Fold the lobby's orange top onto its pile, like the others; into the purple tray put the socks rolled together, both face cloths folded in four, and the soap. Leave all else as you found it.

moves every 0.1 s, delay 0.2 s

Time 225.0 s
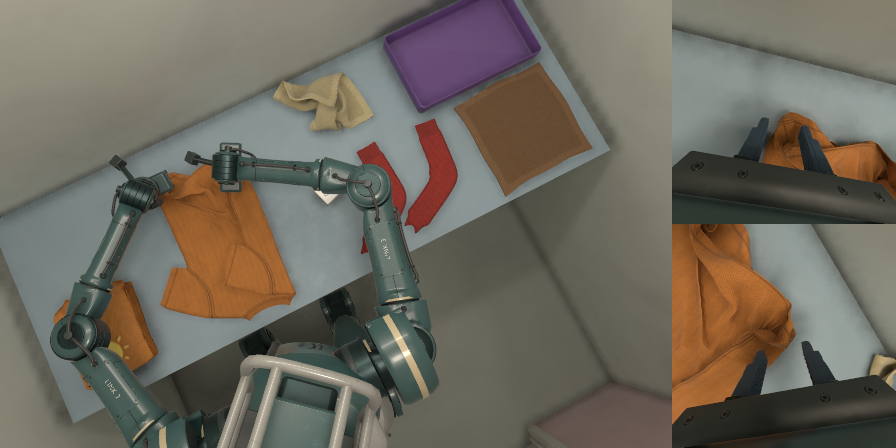C583 R438803325488596524502476597048e517738296 L386807315483593533589500545042e378743225

R500505501 L499505501
R499505501 L500505501
R500506501 L500506502
R500506501 L500506502
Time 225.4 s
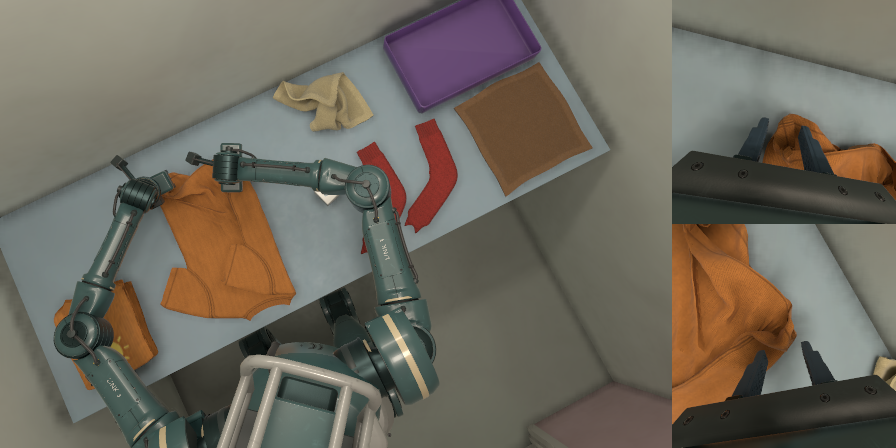C583 R438805326488596524502476597048e516739296 L386810315483593533589500545042e379745225

R500505501 L500505501
R499505501 L500505501
R500506501 L500505501
R500506501 L500505502
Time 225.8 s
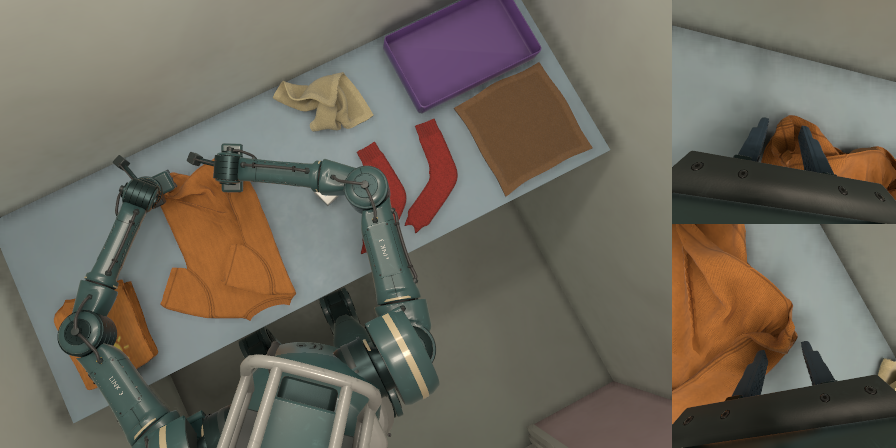C583 R438808326488596524502476597048e516741296 L386812316483593533589500545042e380746226

R500506501 L499505502
R500505500 L499505501
R500504500 L500505501
R500503500
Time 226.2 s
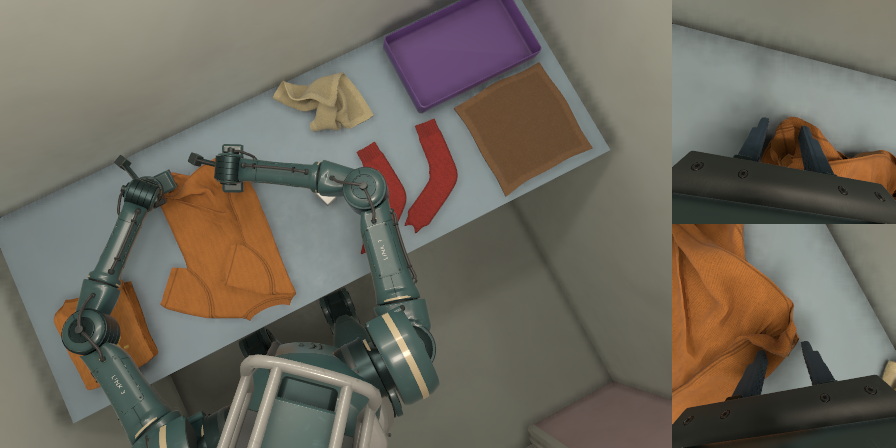C583 R438811327488596524502476597048e516742296 L386814317483593533589500545042e381747226

hold
hold
hold
hold
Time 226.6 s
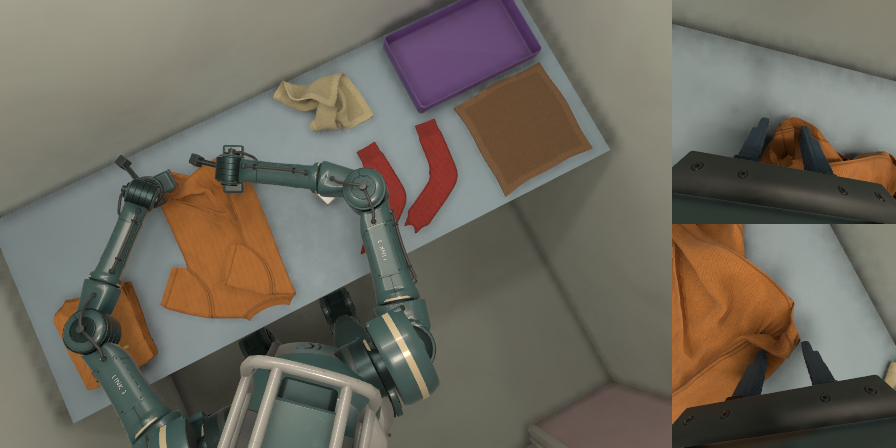C583 R438811326488596524502476597048e516743296 L386814317484593534589500545042e381747226

hold
R500500500500500500495 L500503499500500500495
hold
R500500501500500500495 L499503499499500500495
R500500501500500500495
L499503499499500500495
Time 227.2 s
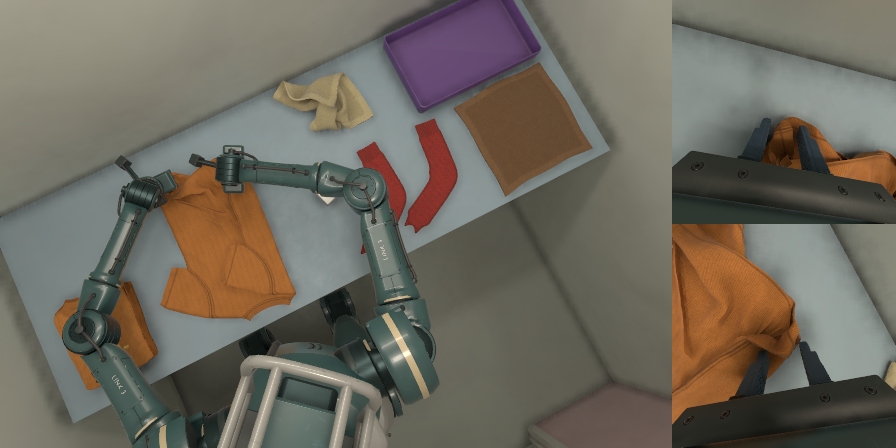C583 R438811327488596524502476597043e516743296 L386814317484593534589499545033e381748226

R500500500500500500495
L499503499500500501495
R500500500500500500495
L499503499499500500495
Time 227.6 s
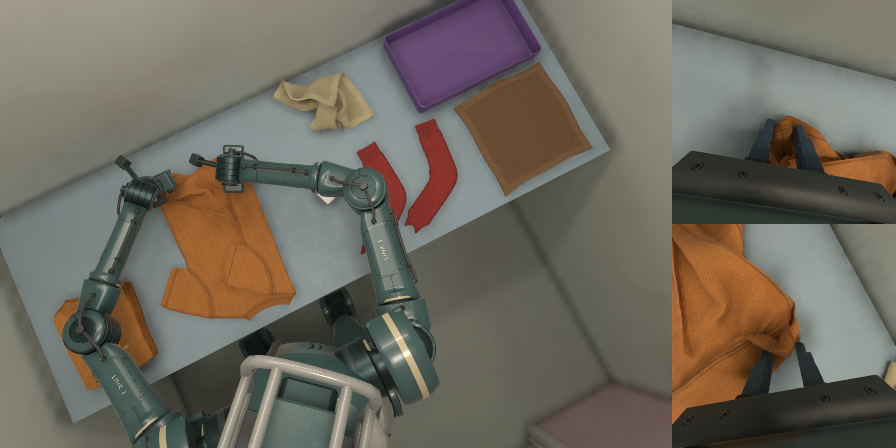C583 R438811327487596524502476597033e516743296 L386814317484593534589499545023e381748226

R500500500500500500495
L499503499499500500495
R500501500500500500495
L499503499500500501496
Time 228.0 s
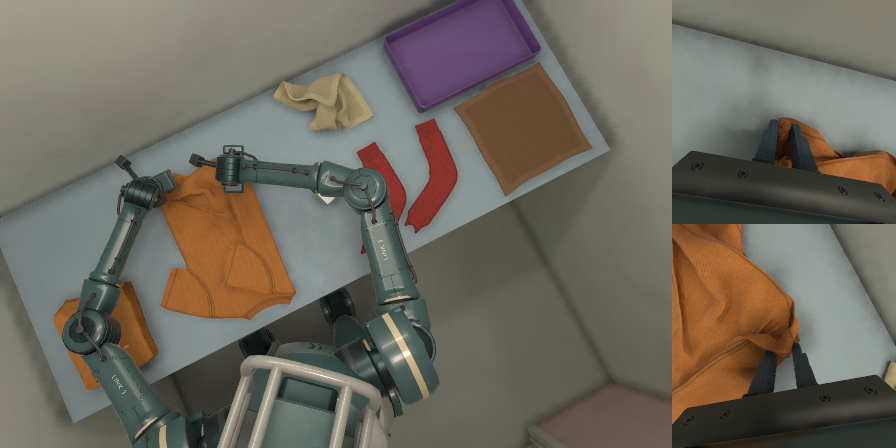C583 R438811326487596524502476597023e516743296 L386814317484593534590499544014e381748226

R500501500500500500495
L499503499499500500497
R499500501500500500496
L500503500499500500497
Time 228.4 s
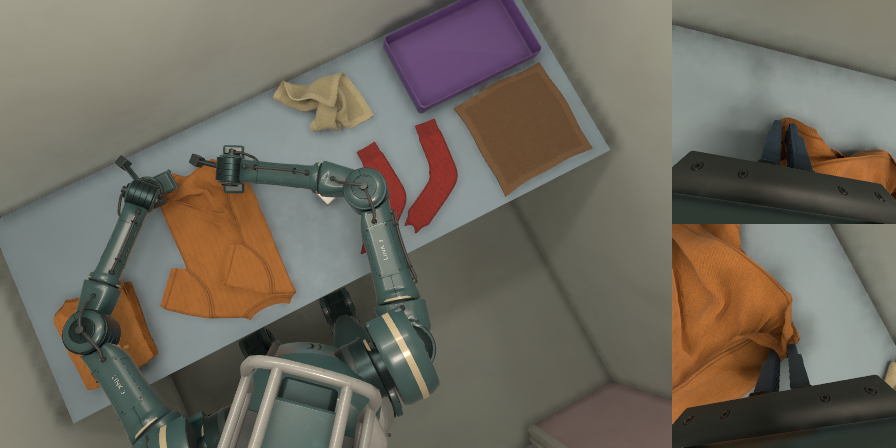C583 R439811326487596524502476597013e516743296 L386814317484593534590499544004e381748226

R500500500500500500497
hold
R500500500500500499497 L499503499500499500505
hold
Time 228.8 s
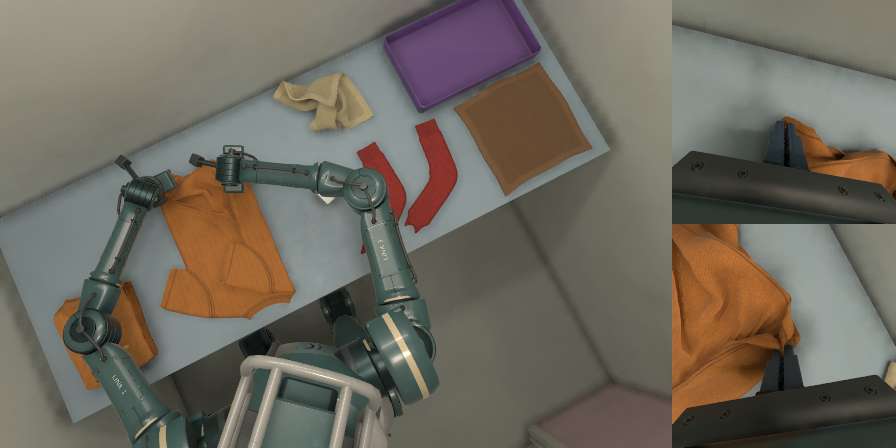C583 R438811326487596524502476597004e516743296 L386814317484593534590500544003e381748226

R499500500500500500500
R500500500500500500505
hold
hold
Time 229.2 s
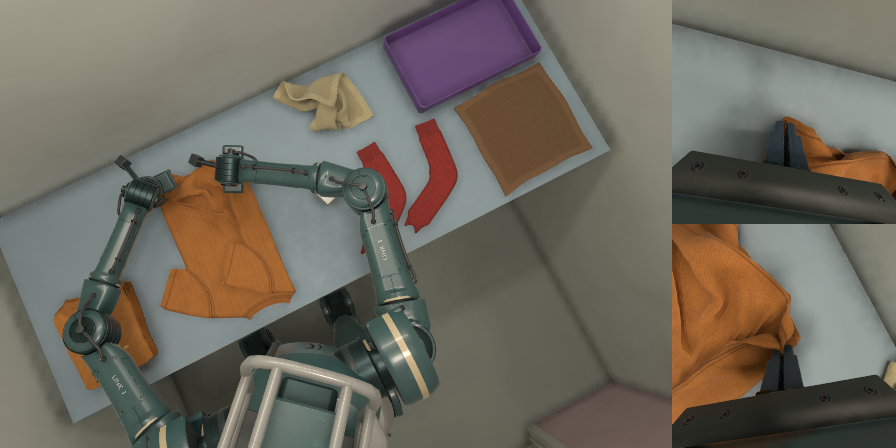C583 R438811326488596525502476597003e515743295 L386814317484593534589499545004e381748226

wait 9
R500500501
R500498502 L499502500
R500496503 L499501500
R500496504e501494500
R500496505 L499500500
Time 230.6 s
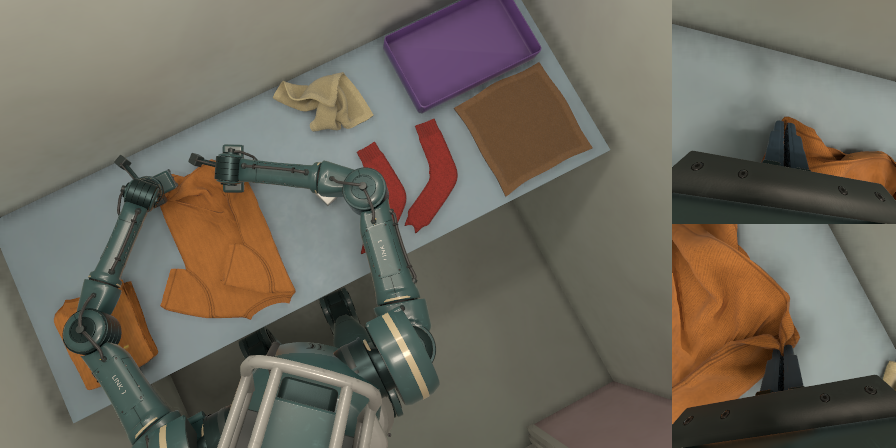C583 R439810327488596524502476597003e515742296 L386814317484593534589499545004e381748226

R499496504 L499499500
R499497504 L499498501
R500496504
R500496504 L500498501
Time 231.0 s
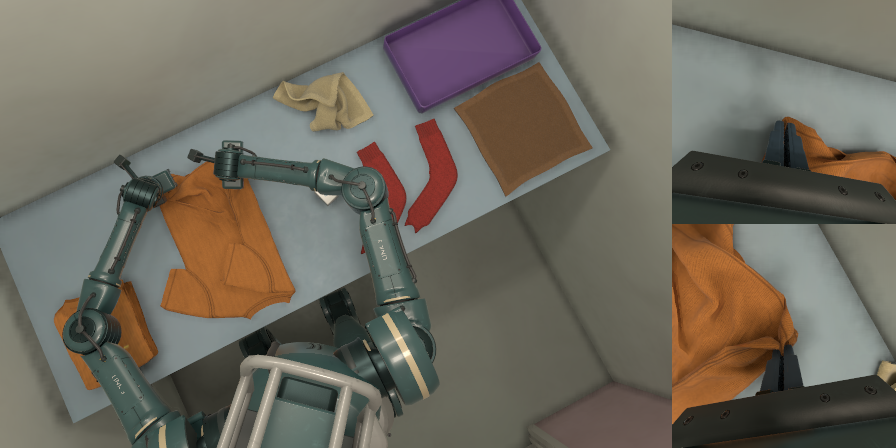C583 R438808329488596524502476597003e515741296 L385814317484593533589500545004e381747226

R500496504 L500498501
R500497504500500501500 L499497501
R500497505 L499498501
R501497506 L498498501
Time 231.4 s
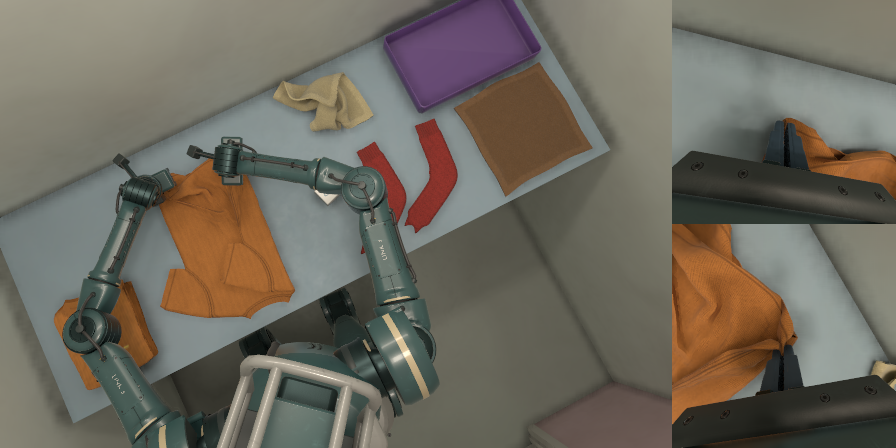C583 R438807331488596524502476597003e515740296 L385813318484593533589500545004e381747227

R500497505 L499498501
R500498505 L499498501
R500500506501499500500 L499498501
R500500506 L498498501
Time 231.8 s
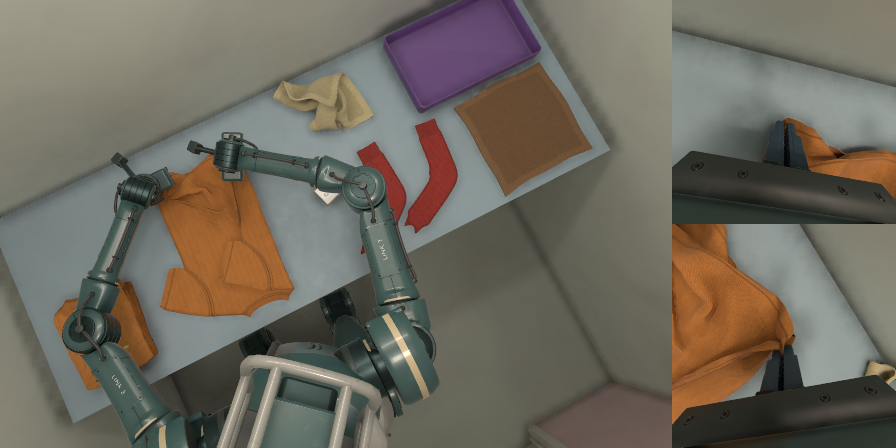C583 R439806333487596524502476597003e515740296 L385812318484593533589500545004e381747227

R500500505501499500500 L498498501
R500500506501498500500 L499498501500500501500
R500501506501498500500 L499498501
R500501506501499500500 L499499501
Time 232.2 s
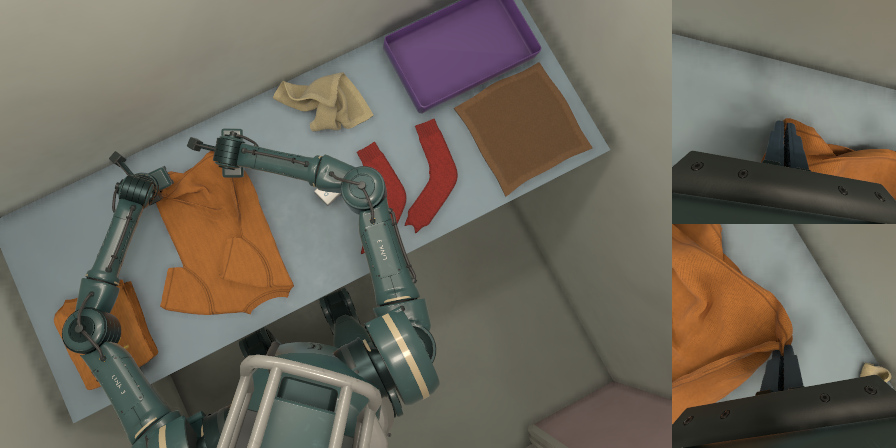C583 R439806336487596526500474597003e514740295 L384811318483593533589500545004e381746227

R499500506502498500500 L498499501
R500500506 L499498502
R500501506501499500500 L499498502
R500501506501498500500 L499499501
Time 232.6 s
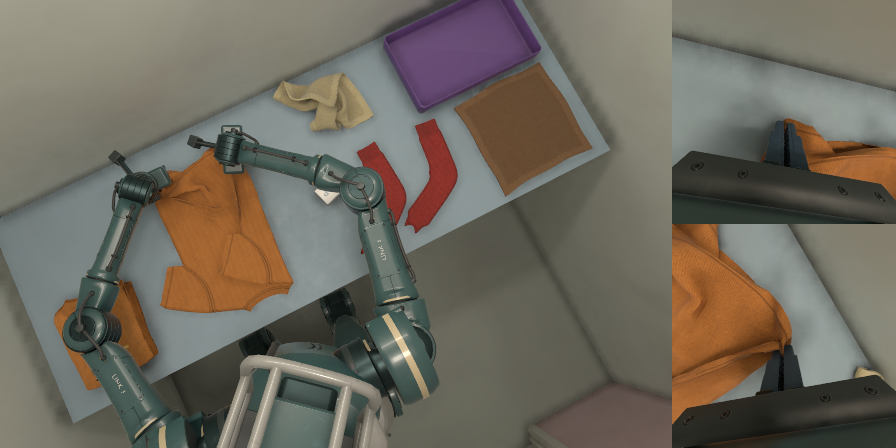C583 R439806338486595527498472596003e514740295 L383811319483593533589500545004e382746227

R500501506501498500500 L498499501
R500501506501498500500 L498499501
R500501506501499500500 L499499501
R500502506501499500500 L499499501
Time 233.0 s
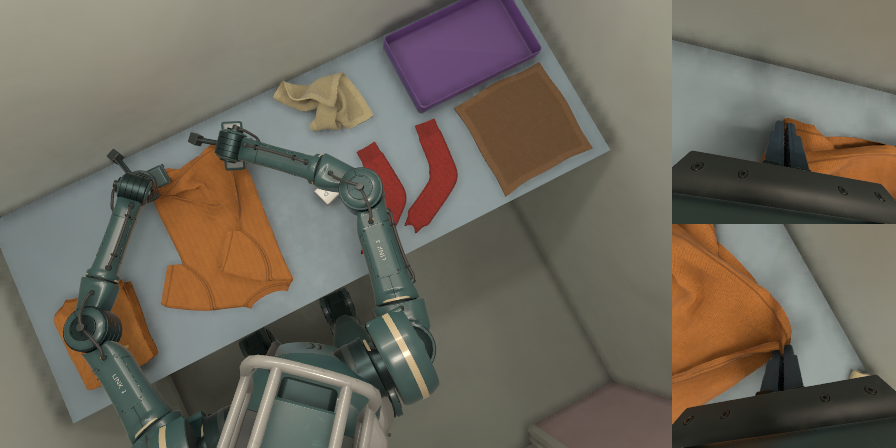C583 R439806341485595528495471596003e513741295 L383810319483593533589500545004e382746228

R500502506501498500500 L498499501
R500502505501498500500 L498499501
R500501505502499500500
R500502506502499500500 L499500501
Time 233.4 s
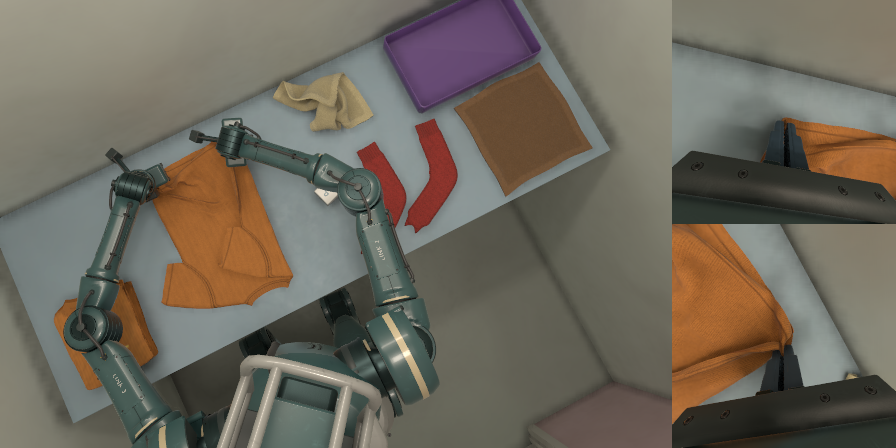C583 R439807343485595529493470595003e513742295 L382810320483593533589500545004e382746228

R499502506 L498500502
R499502505500499500500
R500501502500499500500
L500499500
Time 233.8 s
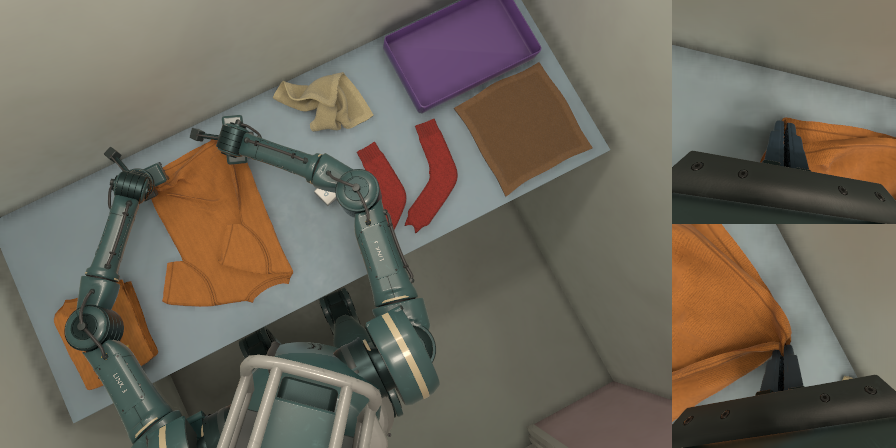C583 R438808346484594530492468594003e512742294 L381810320483593533589500545004e383746228

hold
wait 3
R501500501 L499500500
R503501501 L498500500
R505501500 L497500501
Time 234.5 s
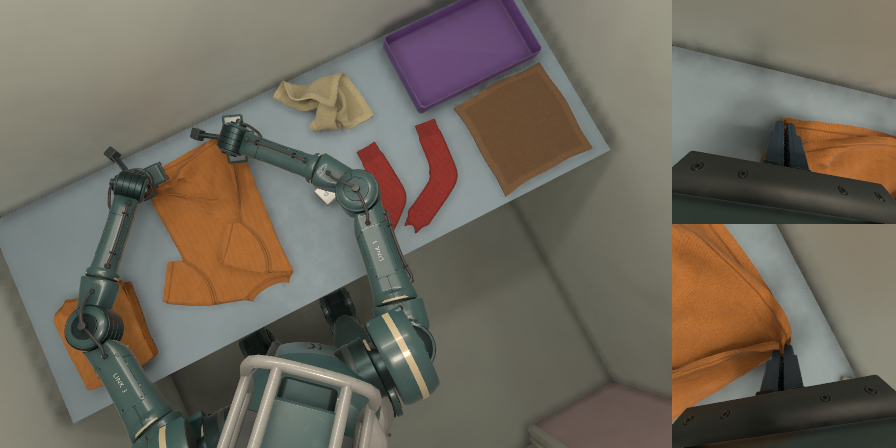C583 R439808346484594530491468594003e512742295 L381809320483593533589500545004e383746228

R505500499 L497499501
R505500500 L498499501
R506500500 L497499501
R506501500 L497499501
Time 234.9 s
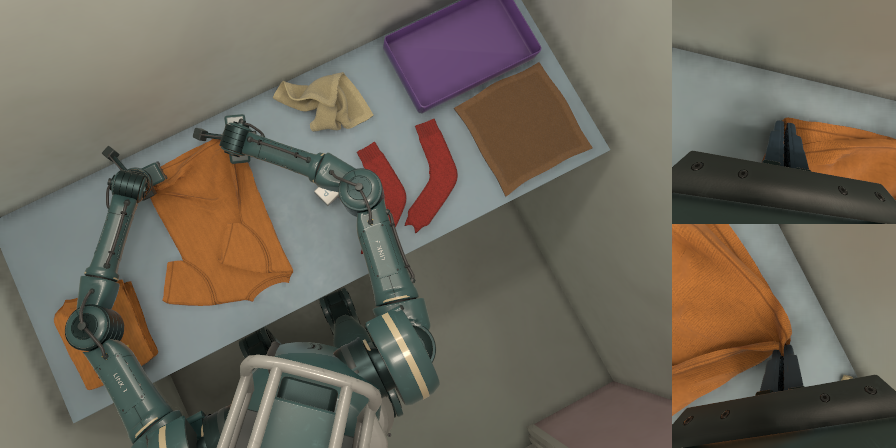C583 R441808346484594530491468594003e514742295 L380809321483593533589500545004e383746228

R505501500501500499500 L498499501
R504501499 L498499501
R503500500
L498500500
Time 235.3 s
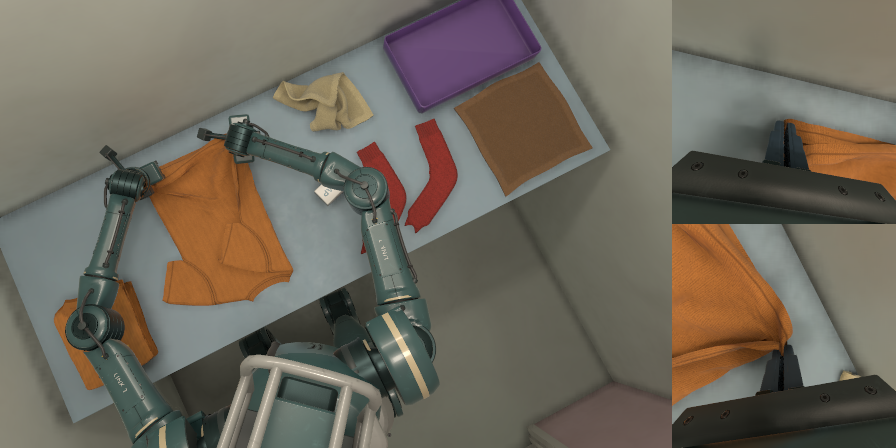C583 R443808346485594531491468594003e517742296 L379809321483593533589500545004e383746229

R501500500 L499500500
hold
hold
hold
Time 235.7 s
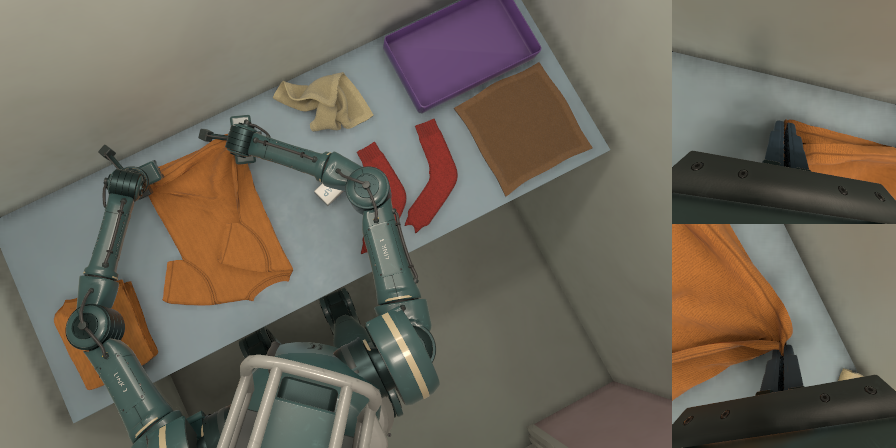C583 R444808346485594531491468594003e517742296 L379809321483593533589500545004e383746229

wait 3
R498498499501497500500
R497496499501493500500
R495494499502490500500e501494501 L500501500499500499500
R494494498503489500500 L500502500
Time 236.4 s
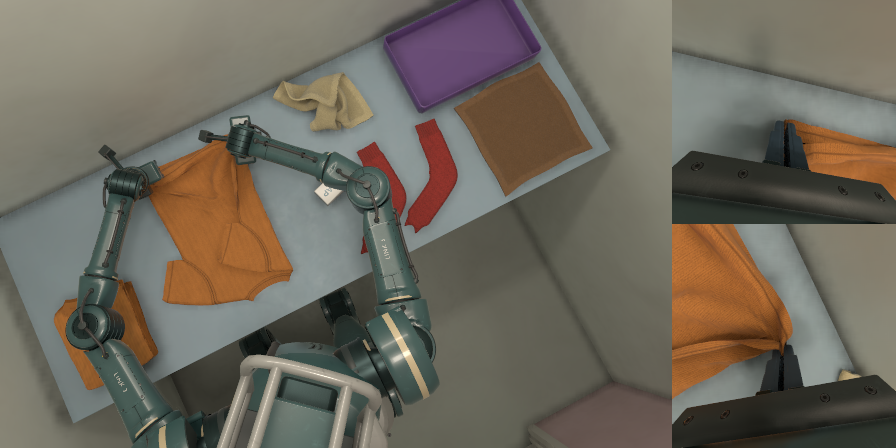C583 R443808345484594531486467593003e517742296 L379809321483593533589500545004e383746229

R492494497503488499500
R491495497502487499500 L500501500
R489494497502487500500 L500501500
R488495496503487500500 L500502500
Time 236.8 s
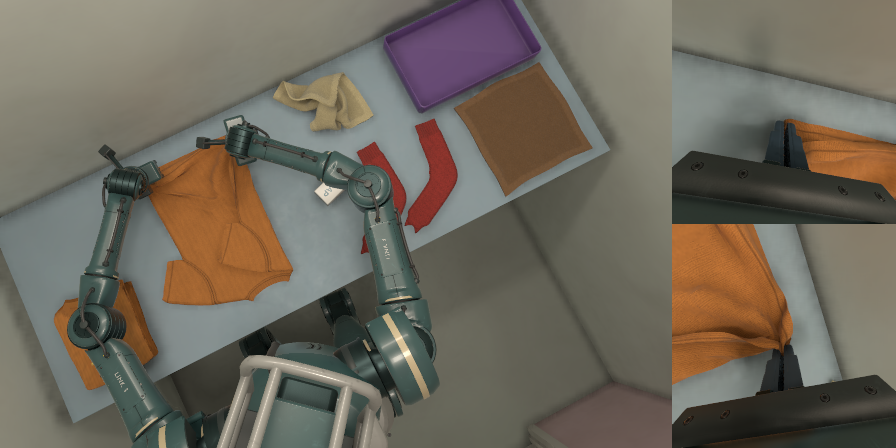C583 R440805344479593531469464588003e517740296 L379809321484593533589500545004e384746229

R488497495503487499500
R488498495503488499500 L500501500
R488499496503488500500 L500502500
R487500496503487500500
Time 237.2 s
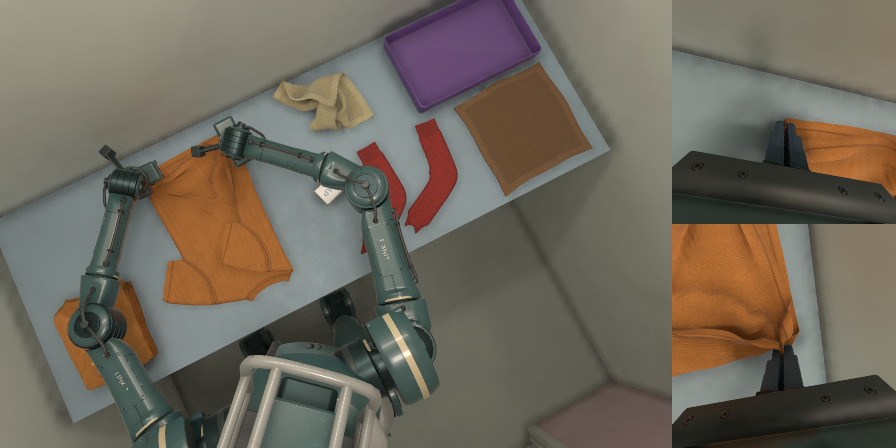C583 R434803343474592530453460579003e516740296 L379810321484593533589500545004e384746229

R487502496503487499500 L500501500
R487502495503487499500 L500501500
R487503496503487500500 L500502500
R488504496503488500500
